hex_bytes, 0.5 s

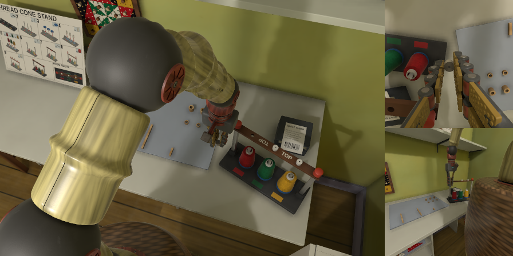R 43 893 450, 0 100 2, -90 -1 44, 14. Base. Camera 1931, -4 87 49, 100 4 0

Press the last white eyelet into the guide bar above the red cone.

6434514D77FF7FE9ABFFF800800800
